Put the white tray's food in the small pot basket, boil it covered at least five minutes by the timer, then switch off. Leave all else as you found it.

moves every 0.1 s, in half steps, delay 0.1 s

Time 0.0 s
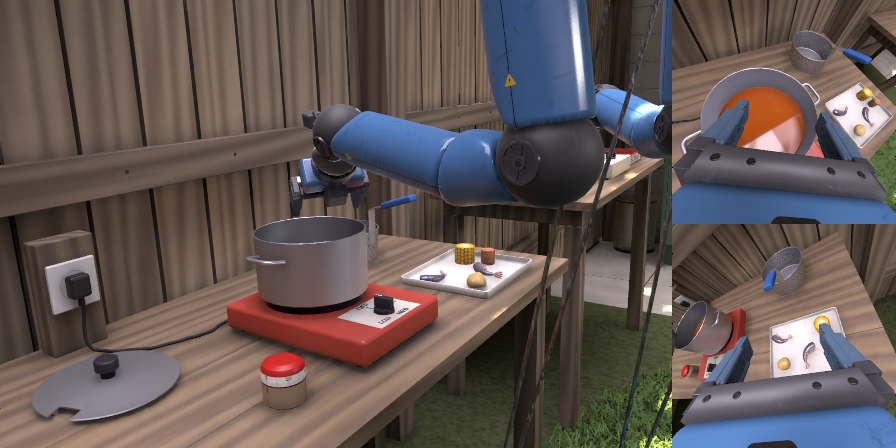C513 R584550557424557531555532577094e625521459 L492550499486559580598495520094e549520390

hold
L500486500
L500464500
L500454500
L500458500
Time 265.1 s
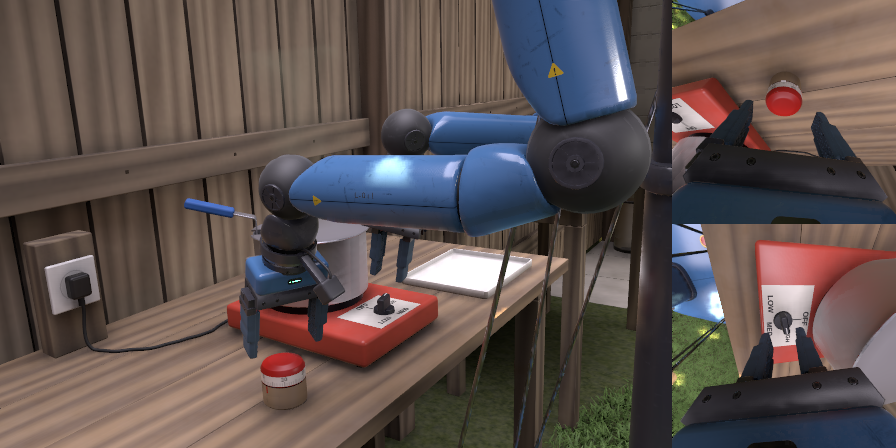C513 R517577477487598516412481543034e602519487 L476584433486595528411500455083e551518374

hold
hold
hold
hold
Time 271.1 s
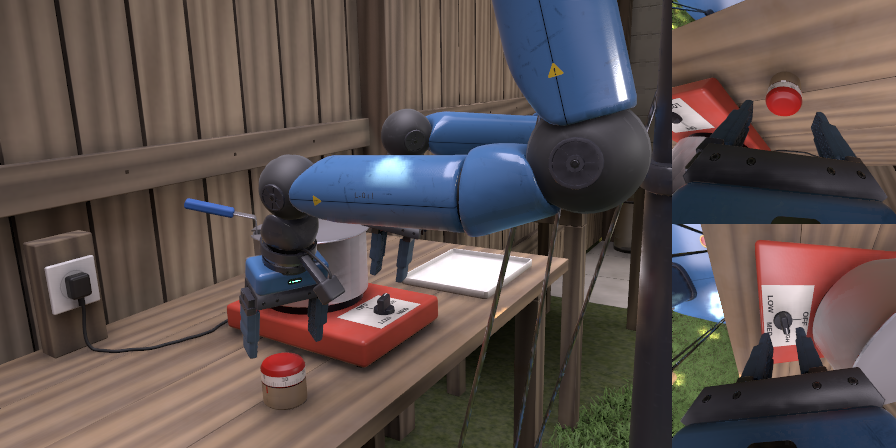C513 R517577477487598516412481543034e602519487 L476584433486595528411500455083e551518374

hold
hold
hold
hold
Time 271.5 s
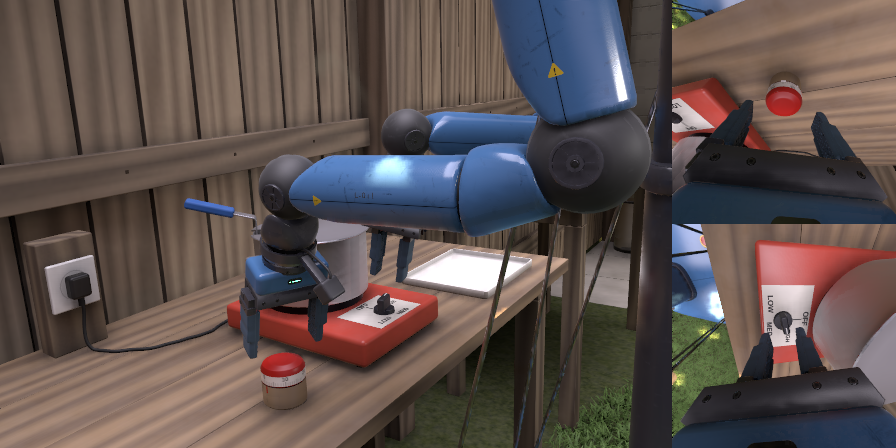C513 R517577477487598516412481543034e602519487 L476584433486595528411500455083e551518374

hold
hold
hold
hold
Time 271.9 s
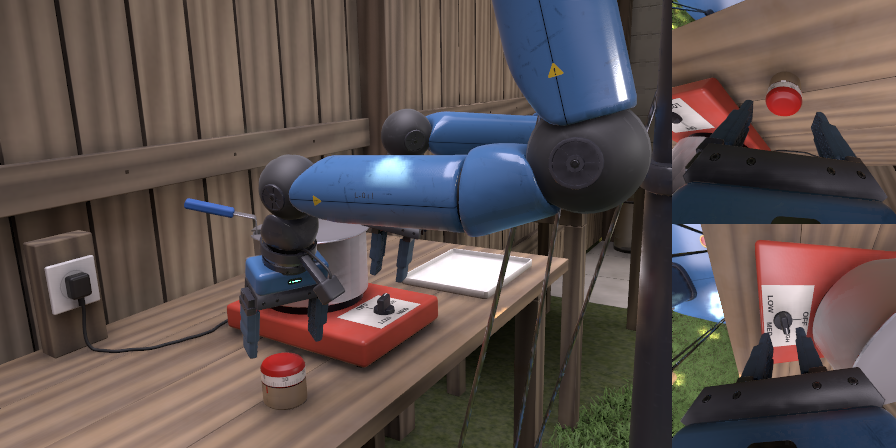C513 R517577477487598516412481543034e602519487 L476584433486595528411500455083e551518374

hold
hold
hold
hold
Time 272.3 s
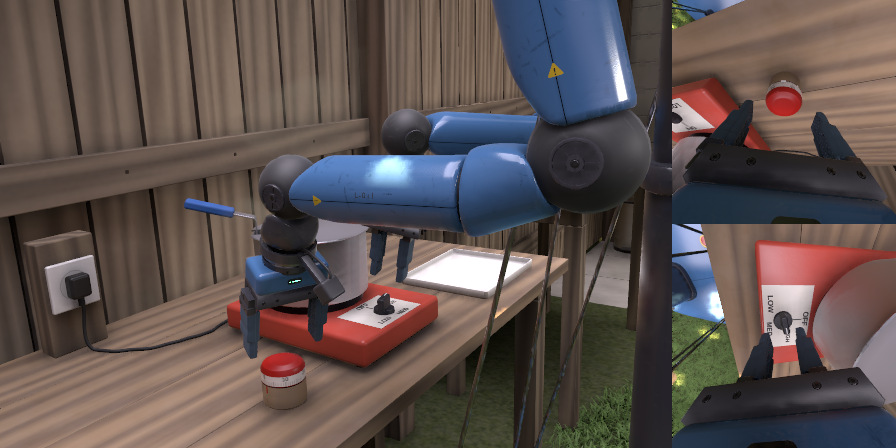C513 R517577477487598516412481543034e602519487 L476584433486595528411500455083e551518374

hold
hold
hold
hold
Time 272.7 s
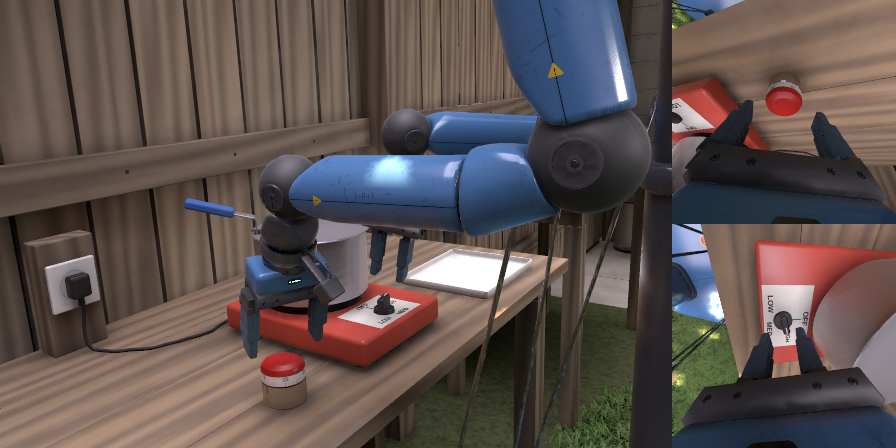C513 R517577477487598516412481543034e602519487 L476584433486595528411500455083e551518374

hold
hold
hold
hold
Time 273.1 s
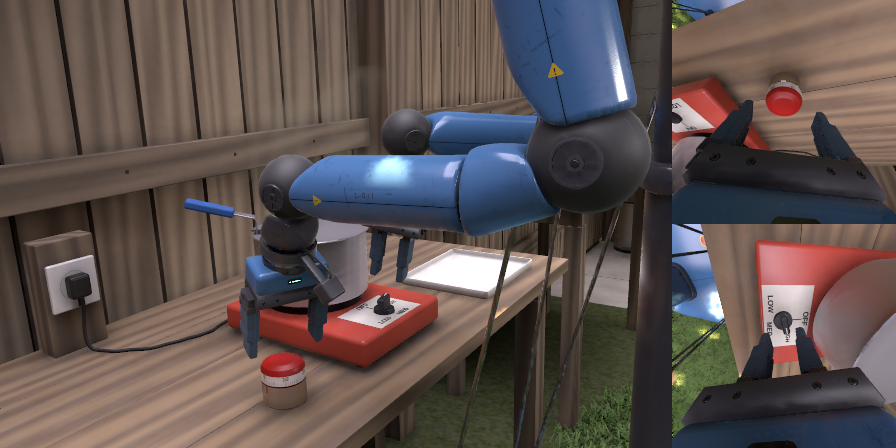C513 R517577477487598516412481543034e602519487 L476584433486595528411500455083e551518374

hold
hold
hold
hold
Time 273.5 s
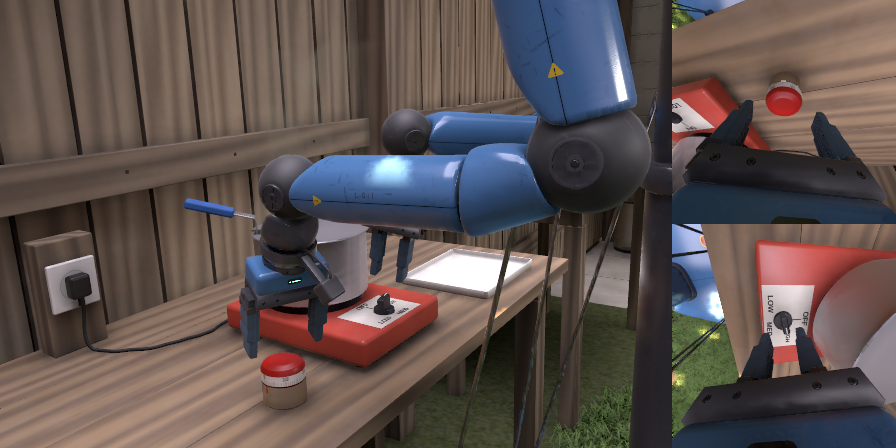C513 R517577477487598516412481543034e602519487 L476584433486595528411500455083e551518374

hold
hold
hold
hold
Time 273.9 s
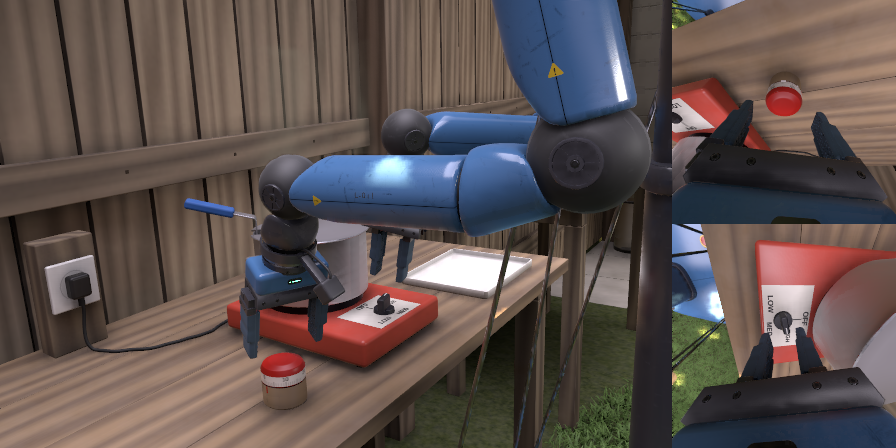C513 R517577477487598516412481543034e602519487 L476584433486595528411500455083e551518374

hold
hold
hold
hold
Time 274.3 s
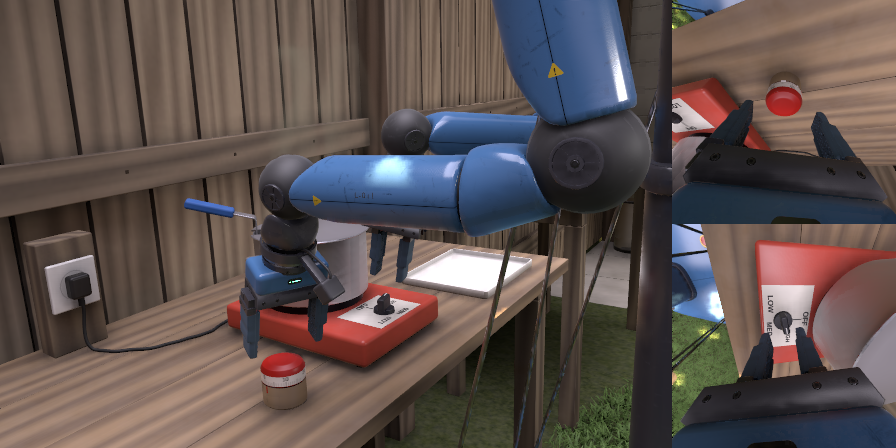C513 R517577477487598516412481543034e602519487 L476584433486595528411500455083e551518374

hold
hold
hold
hold
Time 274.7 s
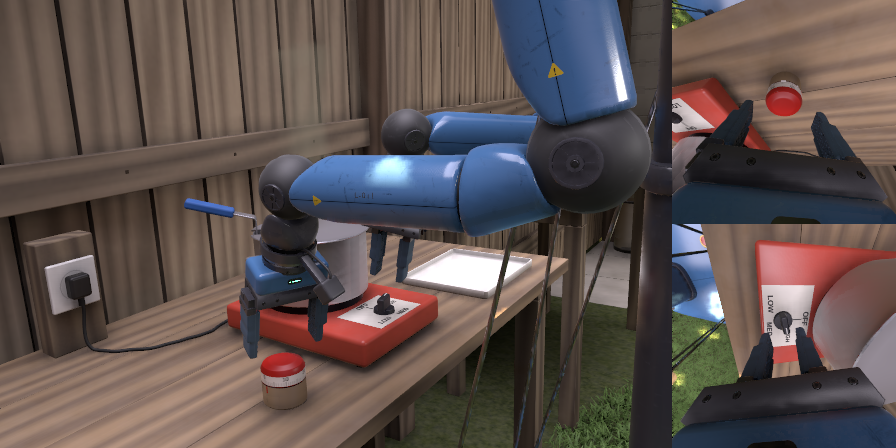C513 R517577477487598516412481543034e602519487 L476584433486595528411500455083e551518374

hold
hold
hold
hold
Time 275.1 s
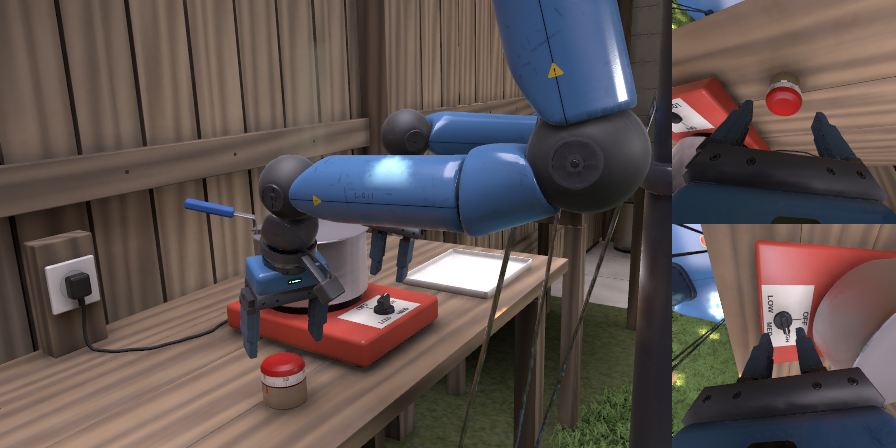C513 R517577477487598516412481543034e602519487 L476584433486595528411500455083e551518374

hold
hold
hold
hold
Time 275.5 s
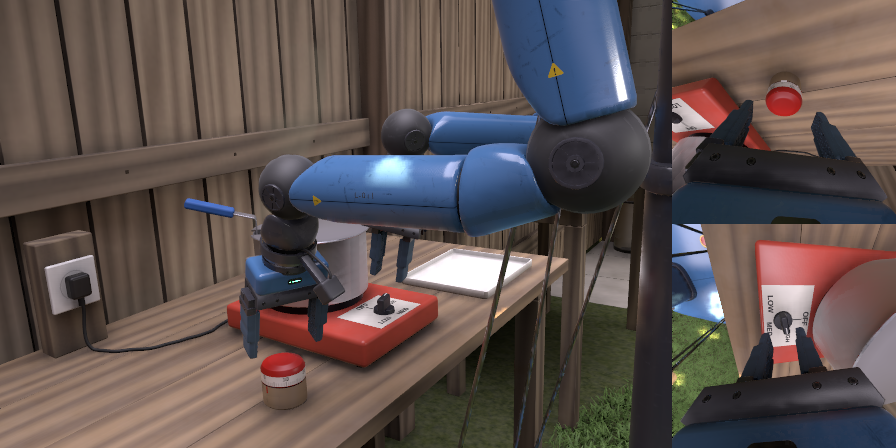C513 R517577477487598516412481543034e602519487 L476584433486595528411500455083e551518374

hold
hold
hold
hold
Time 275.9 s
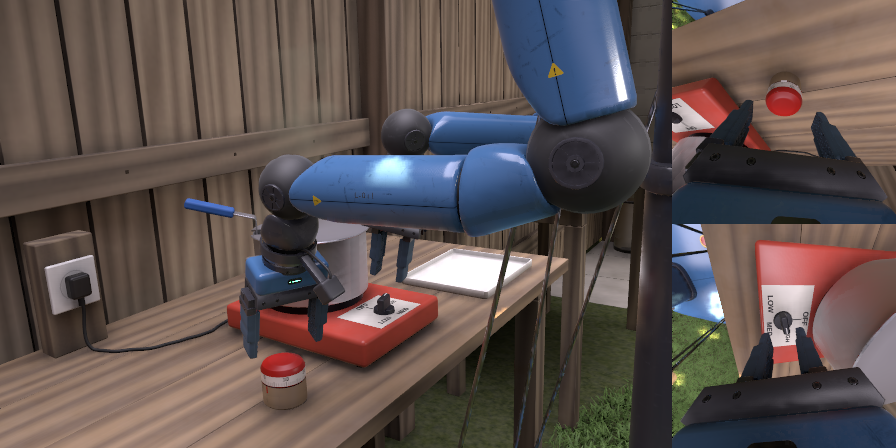C513 R517577477487598516412481543034e602519487 L476584433486595528411500455083e551518374

hold
hold
hold
hold
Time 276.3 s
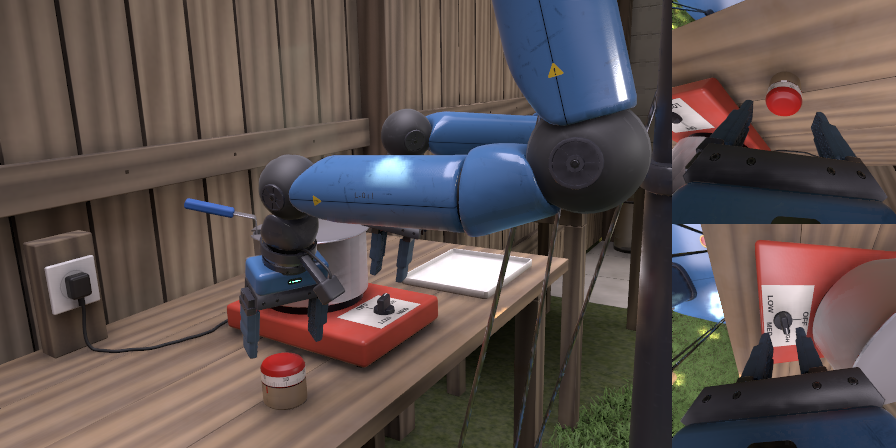C513 R517577477487598516412481543034e602519487 L476584433486595528411500455083e551518374

hold
hold
hold
hold
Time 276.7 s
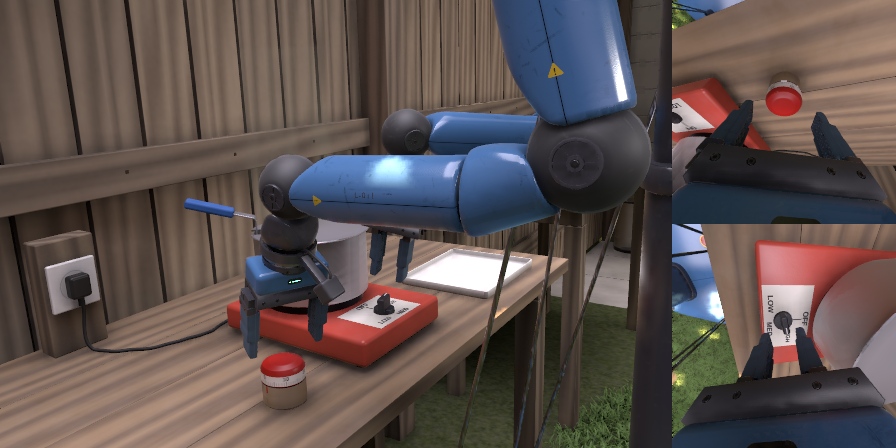C513 R517577477487598516412481543034e602519487 L476584433486595528411500455083e551518374

hold
hold
hold
hold
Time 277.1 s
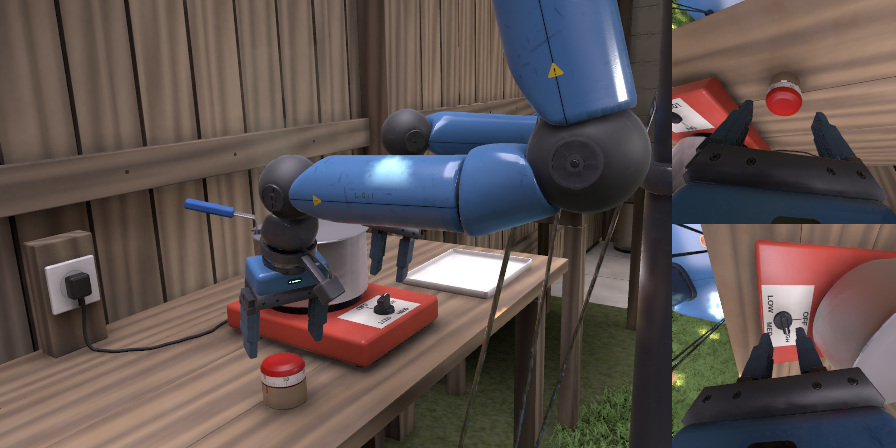C513 R517577477487598516412481543034e602519487 L476584433486595528411500455083e551518374

hold
hold
hold
hold
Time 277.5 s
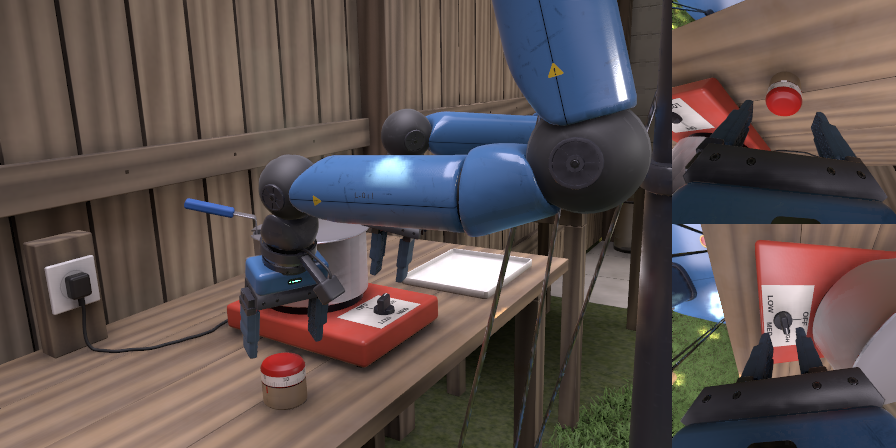C513 R517577477487598516412481543034e602519487 L476584433486595528411500455083e551518374

hold
hold
hold
hold
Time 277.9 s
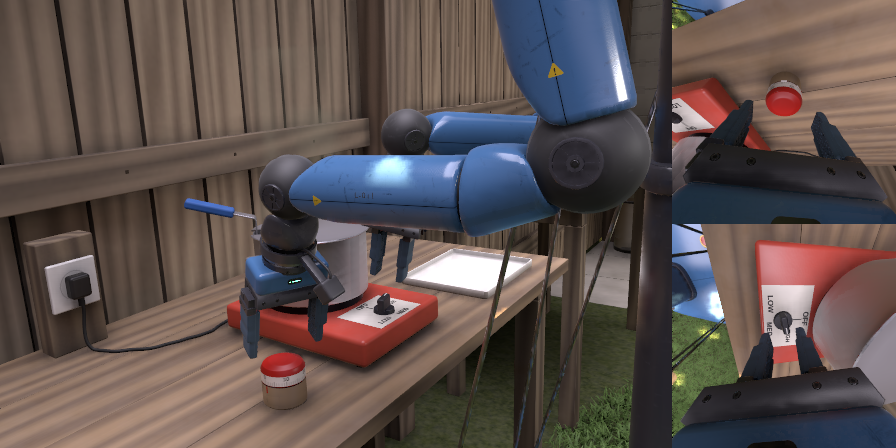C513 R517577477487598516412481543034e602519487 L476584433486595528411500455083e551518374

hold
hold
hold
hold
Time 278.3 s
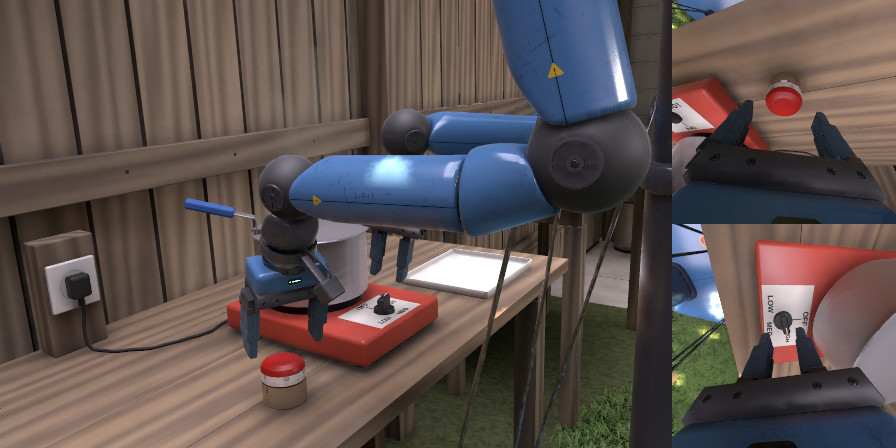C513 R517577477487598516412481543034e602519487 L476584433486595528411500455083e551518374

hold
hold
hold
hold
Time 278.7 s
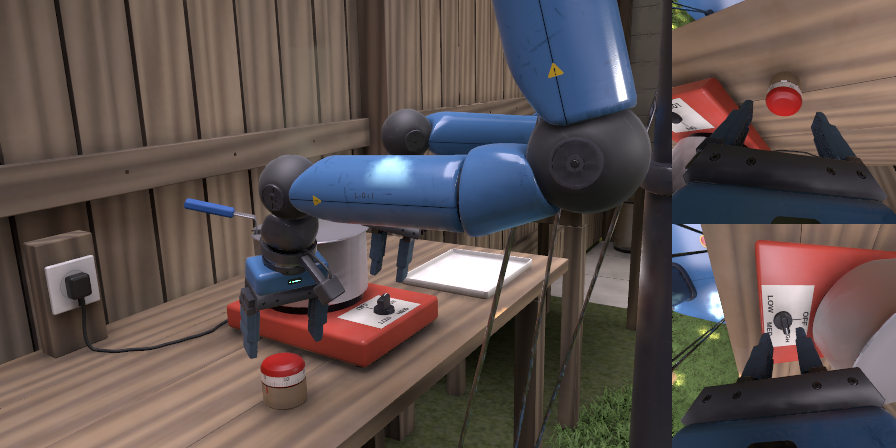C513 R517577477487598516412481543034e602519487 L476584433486595528411500455083e551518374

hold
hold
hold
hold
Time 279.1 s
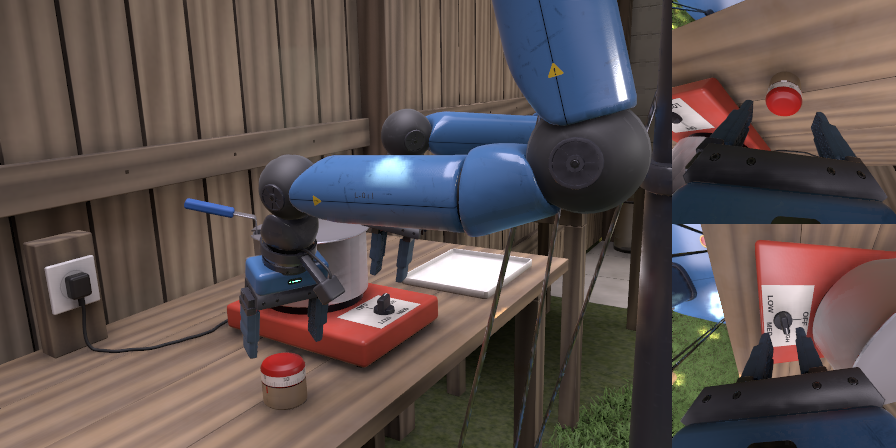C513 R517577477487598516412481543034e602519487 L476584433486595528411500455083e551518374

hold
hold
hold
hold
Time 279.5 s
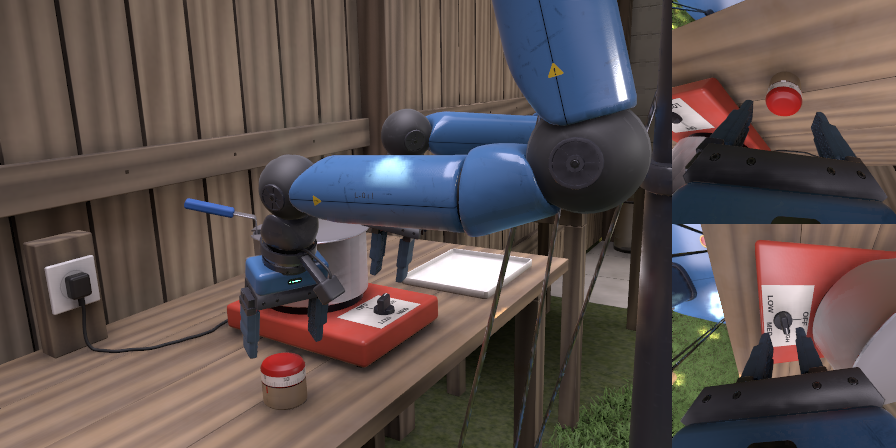C513 R517577477487598516412481543034e602519487 L476584433486595528411500455083e551518374

hold
hold
hold
hold
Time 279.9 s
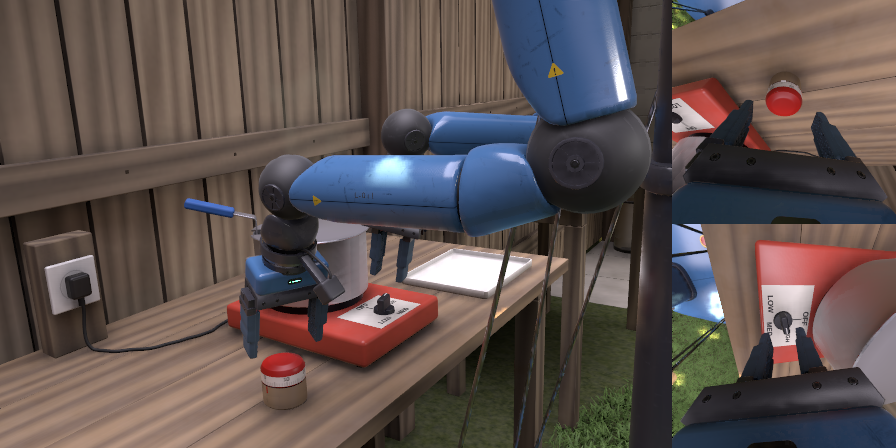C513 R517577477487598516412481543034e602519487 L476584433486595528411500455083e551518374

hold
hold
hold
hold
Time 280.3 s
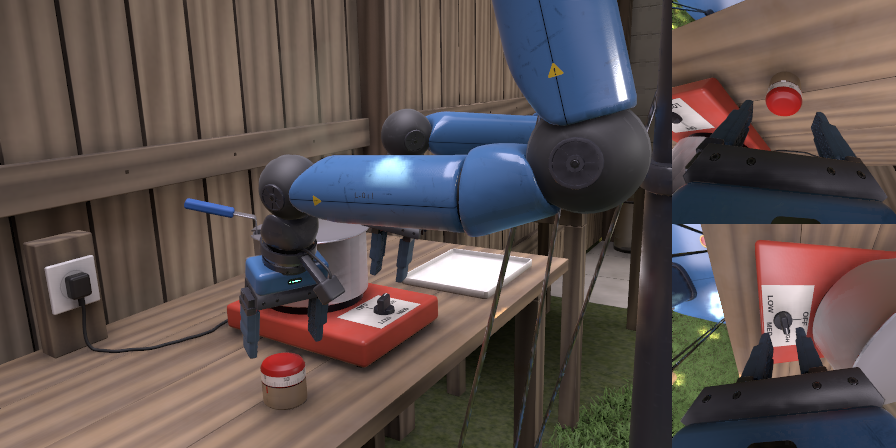C513 R517577477487598516412481543034e602519487 L476584433486595528411500455083e551518374

hold
hold
hold
hold
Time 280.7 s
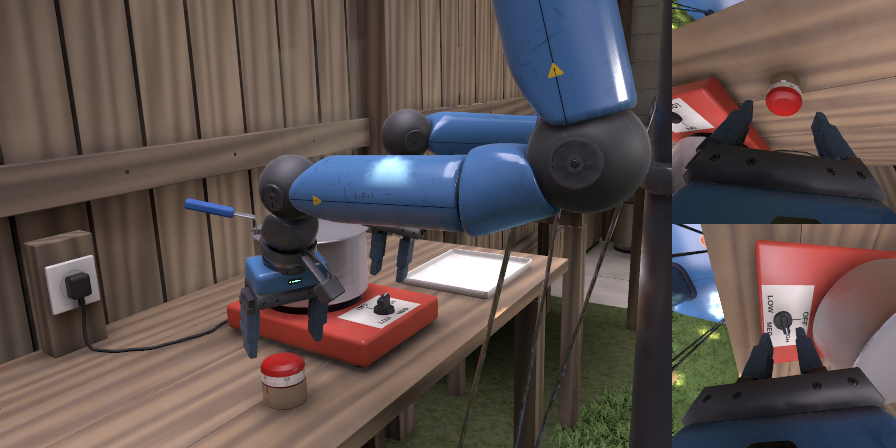C513 R517577477487598516412481543034e602519487 L476584433486595528411500455083e551518374

hold
hold
hold
hold
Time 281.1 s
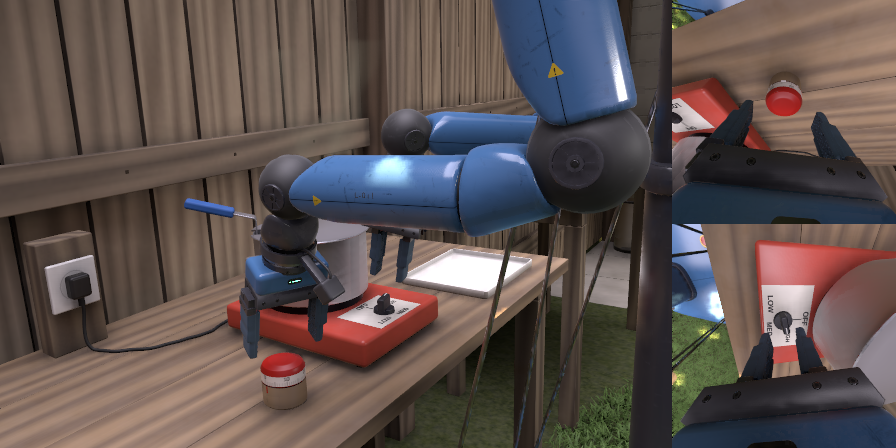C513 R517577477487598516412481543034e602519487 L476584433486595528411500455083e551518374

hold
hold
hold
hold
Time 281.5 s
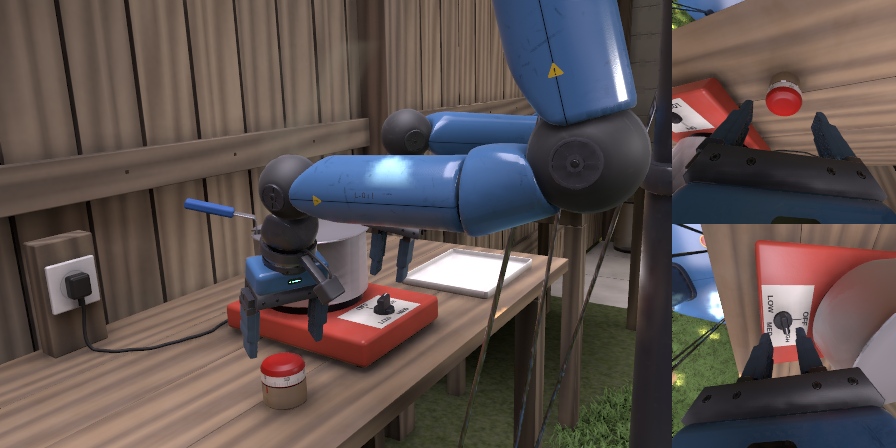C513 R517577477487598516412481543034e602519487 L476584433486595528411500455083e551518374

hold
hold
hold
hold
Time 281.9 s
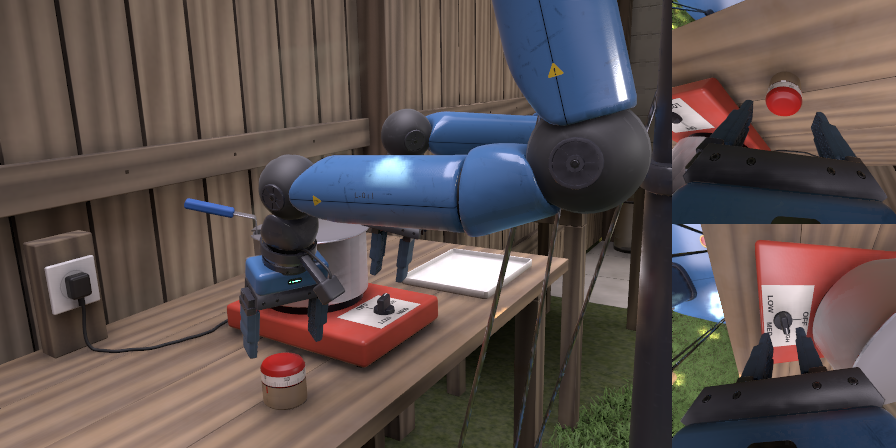C513 R517577477487598516412481543034e602519487 L476584433486595528411500455083e551518374

hold
hold
hold
hold
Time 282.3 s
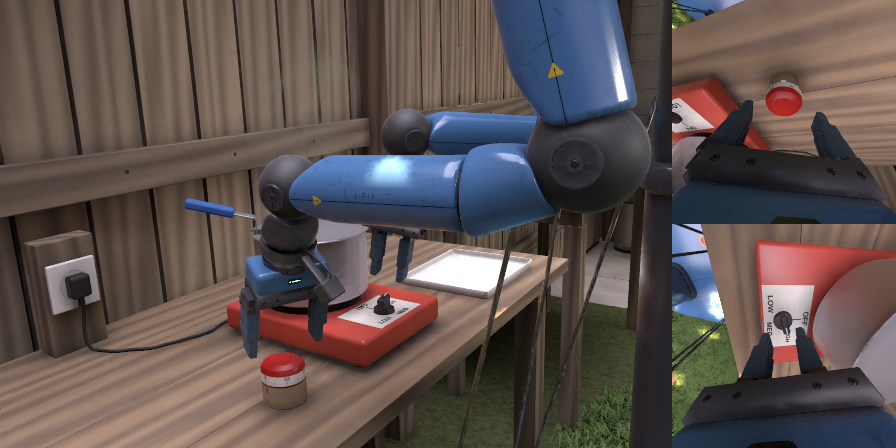C513 R517577477487598516412481543034e602519487 L476584433486595528411500455083e551518374

hold
hold
hold
hold
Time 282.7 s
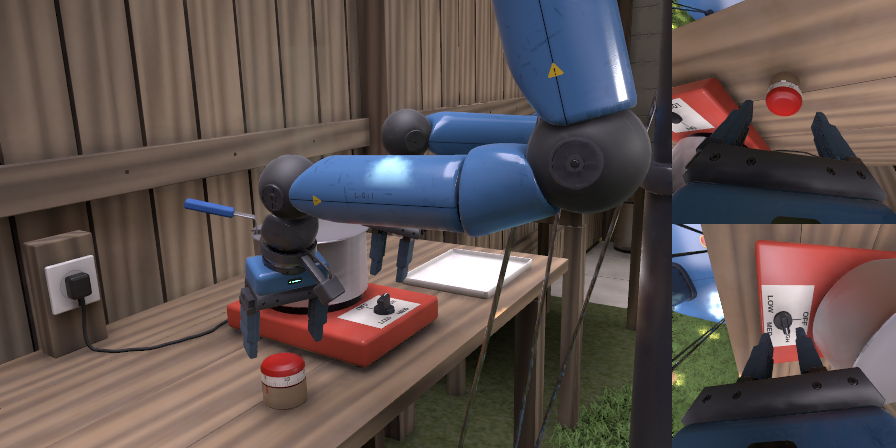C513 R517577477487598516412481543034e602519487 L476584433486595528411500455083e551518374

hold
hold
hold
hold
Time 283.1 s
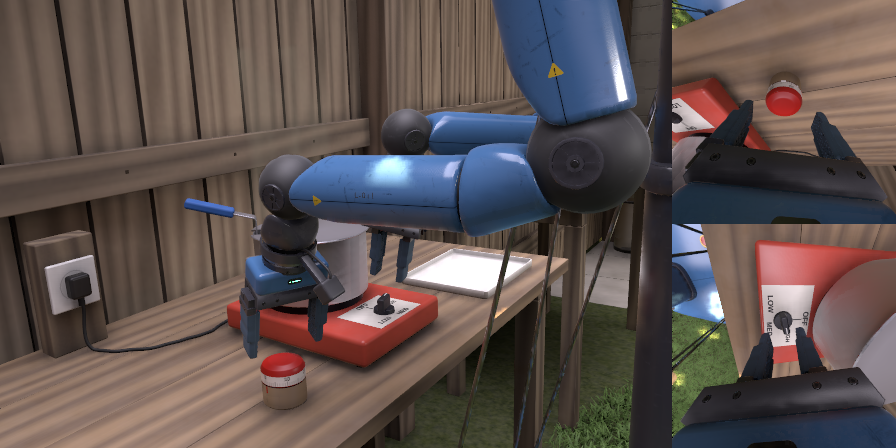C513 R517577477487598516412481543034e602519487 L476584433486595528411500455083e551518374

hold
hold
hold
hold
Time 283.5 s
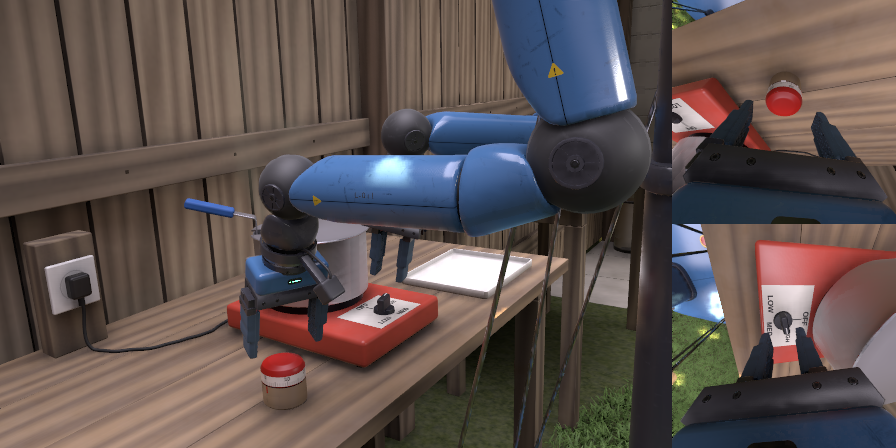C513 R517577477487598516412481543034e602519487 L476584433486595528411500455083e551518374

hold
hold
hold
hold
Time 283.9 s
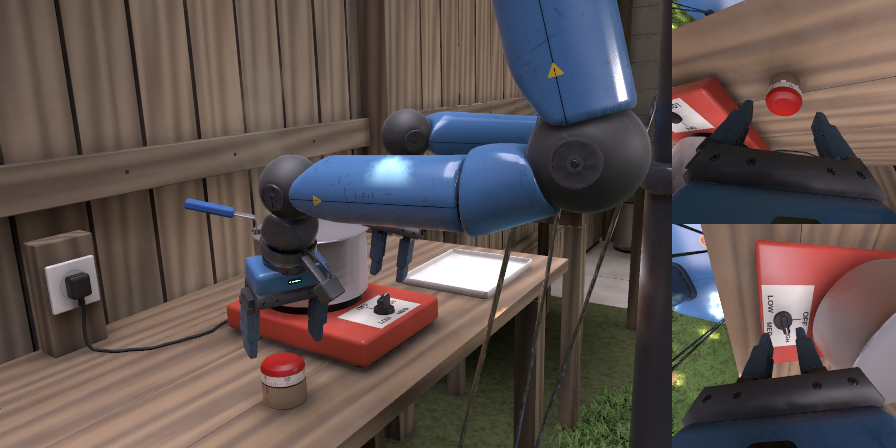C513 R517577477487598516412481543034e602519487 L476584433486595528411500455083e551518374

hold
hold
hold
hold
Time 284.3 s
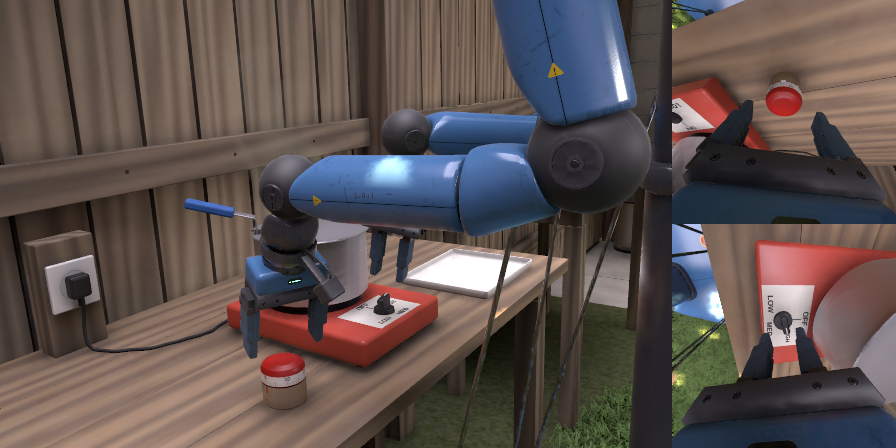C513 R517577477487598516412481543034e602519487 L476584433486595528411500455083e551518374

hold
hold
hold
hold
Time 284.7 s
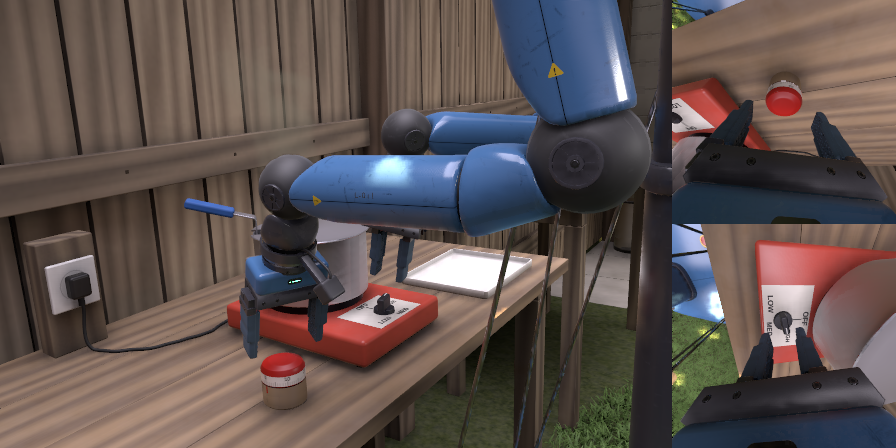C513 R517577477487598516412481543034e602519487 L476584433486595528411500455083e551518374

hold
hold
hold
hold
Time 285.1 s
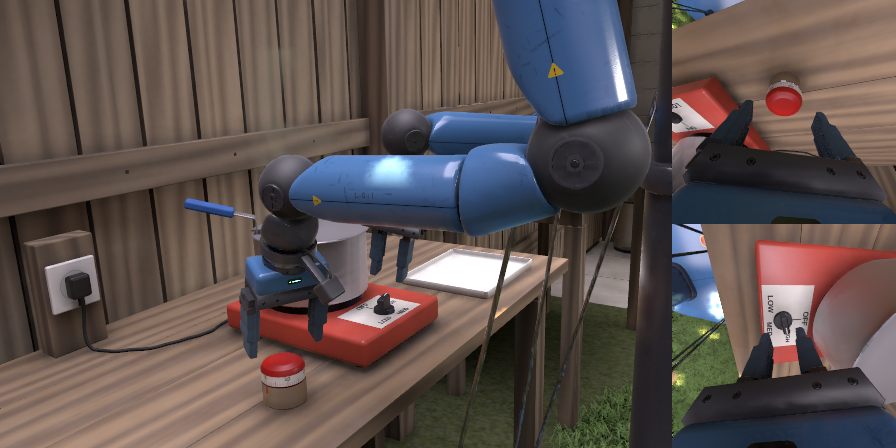C513 R517577477487598516412481543034e602519487 L476584433486595528411500455083e551518374

hold
hold
hold
hold
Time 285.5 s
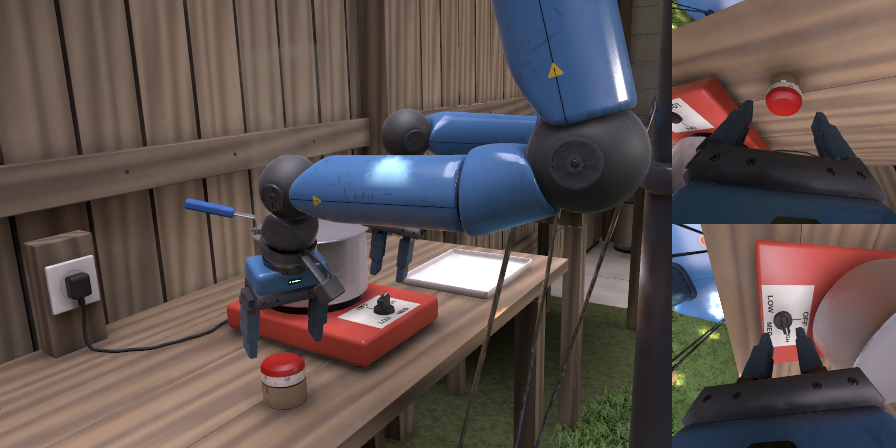C513 R517577477487598516412481543034e602519487 L476584433486595528411500455083e551518374

hold
hold
hold
hold
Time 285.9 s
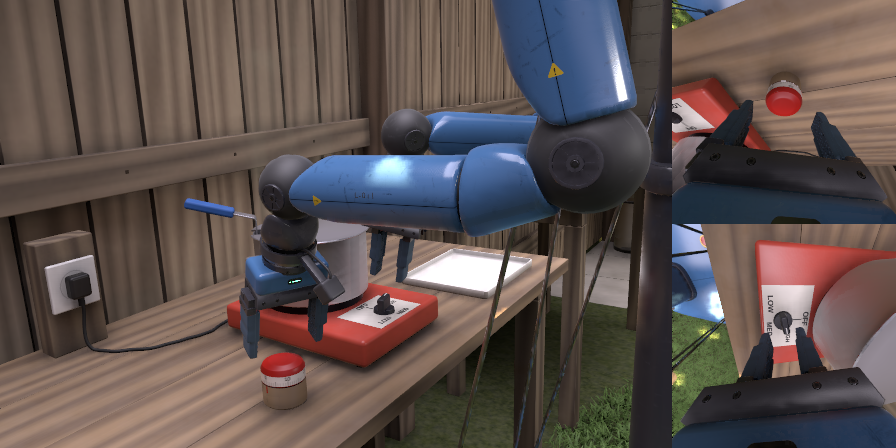C513 R517577477487598516412481543034e602519487 L476584433486595528411500455083e551518374

hold
hold
hold
hold
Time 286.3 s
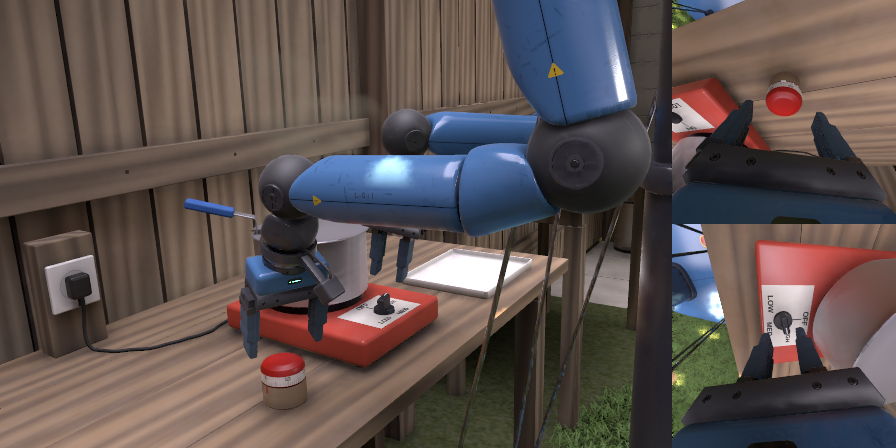C513 R517577477487598516412481543034e602519487 L476584433486595528411500455083e551518374

hold
hold
hold
hold
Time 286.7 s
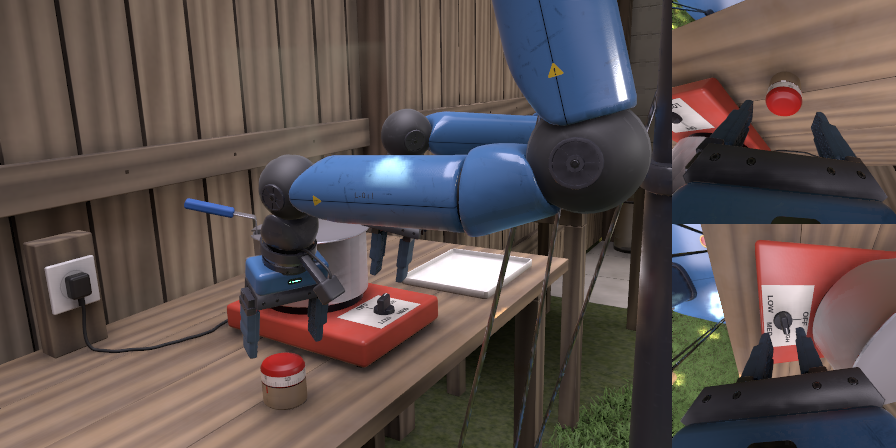C513 R517577477487598516412481543034e602519487 L476584433486595528411500455083e551518374

hold
hold
hold
hold
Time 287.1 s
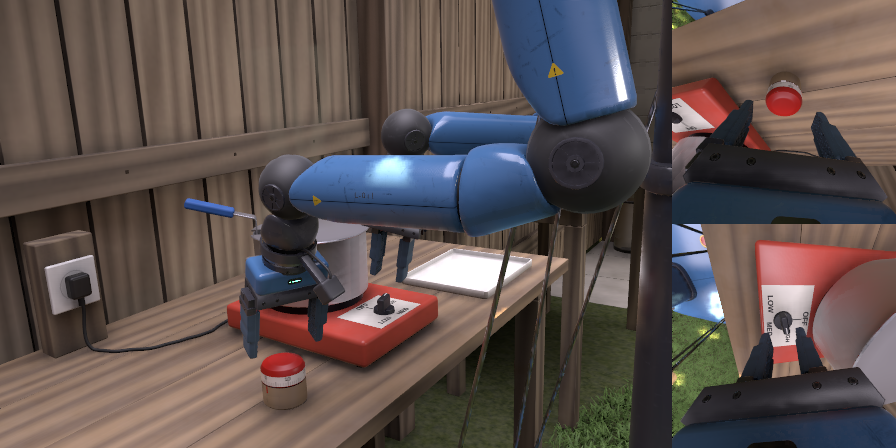C513 R517577477487598516412481543034e602519487 L476584433486595528411500455083e551518374

hold
hold
hold
hold
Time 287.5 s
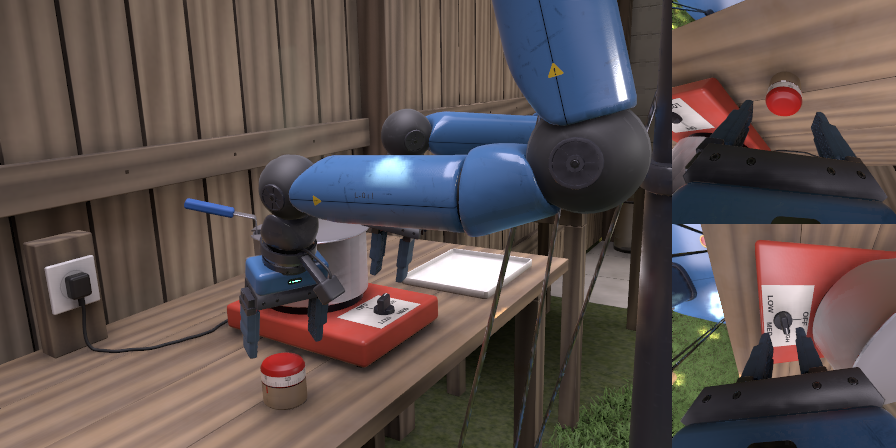C513 R517577477487598516412481543034e602519487 L476584433486595528411500455083e551518374

hold
hold
hold
hold
